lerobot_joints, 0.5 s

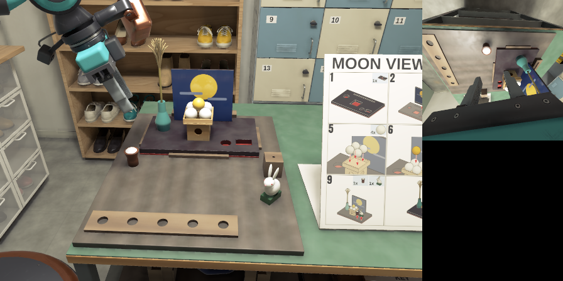R joints -49 -24 115 -5 66 16, 361 317 164, 31 23 -92, -56 83 2, 49. Camera 729 -166 433, -31 79 -53, 93 36 0
{"j1.pos": -49.1, "j2.pos": -23.6, "j3.pos": 115.4, "j4.pos": -5.3, "j5.pos": 66.4, "j6.pos": 16.3, "grip.pos": 44}

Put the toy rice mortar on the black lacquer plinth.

{"j1.pos": -47.8, "j2.pos": -18.2, "j3.pos": 117.6, "j4.pos": -3.7, "j5.pos": 74.9, "j6.pos": 30.8, "grip.pos": 44}
